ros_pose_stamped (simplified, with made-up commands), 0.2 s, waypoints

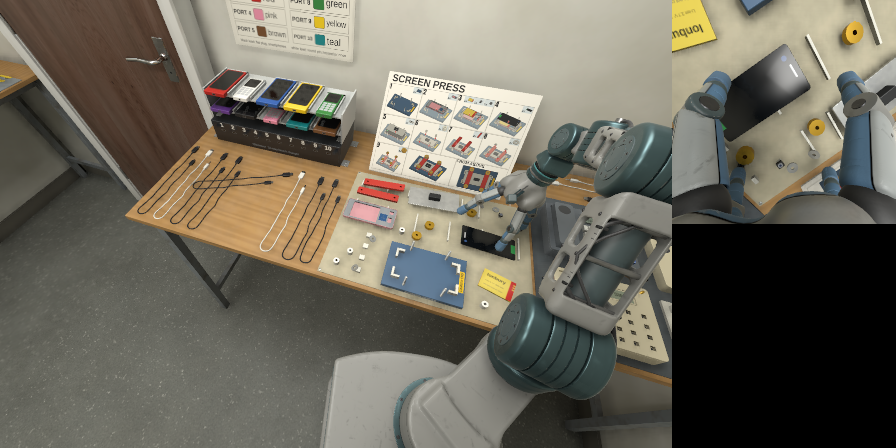R 573 -191 47, -1 23 -97, 100 3 0, 160, tips 0 -93 158, 93 0 158, 0 93 158, -94 0 157. Base. Camera 14 173 692, 59 8 -80, 13 -99 0
pose: {position: {x: 0.5730, y: -0.1911, z: 0.0467}, orientation: {x: -0.694, y: -0.711, z: -0.079, w: 0.084}}
gripper: {position: 0.1604}
thumb: {thumb_x: 0.0000, thumb_y: -0.0933, thumb_z: 0.1575}
index: {index_x: 0.0932, index_y: 0.0000, index_z: 0.1576}
middle: {middle_x: 0.0000, middle_y: 0.0932, middle_z: 0.1576}
ring: {ring_x: -0.0938, ring_y: 0.0000, ring_z: 0.1574}
base: {forward: 0.0000, left: 0.0000, turn_left: 0.000}

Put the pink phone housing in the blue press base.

pose: {position: {x: 0.5730, y: -0.1913, z: 0.0407}, orientation: {x: -0.696, y: -0.709, z: -0.078, w: 0.083}}
thumb: {thumb_x: 0.0000, thumb_y: -0.0933, thumb_z: 0.1576}
index: {index_x: 0.0931, index_y: 0.0000, index_z: 0.1576}
middle: {middle_x: 0.0000, middle_y: 0.0931, middle_z: 0.1576}
ring: {ring_x: -0.0931, ring_y: 0.0000, ring_z: 0.1576}
base: {forward: 0.0002, left: 0.0000, turn_left: 0.000}
